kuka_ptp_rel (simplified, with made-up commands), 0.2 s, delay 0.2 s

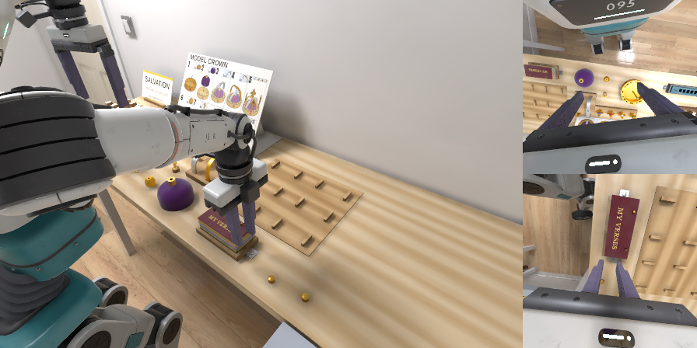R joints 36 135 -51 133 114 -64 111, 211 -465 74, 0 0 -100, 96 -27 0, 30. L joints 133 6 -85 88 -47 98 -92, 303 -40 297, 0 0 -100, 0 100 0, 128. Torso joints 304. Base. Camera -169 -718 580, 71 37 -60, 42 -90 -6

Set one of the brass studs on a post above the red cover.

R: PTP_REL {A1 1.45, A2 0.48, A3 -4.11, A4 -4.02, A5 0.28, A6 -0.04, A7 -6.01}
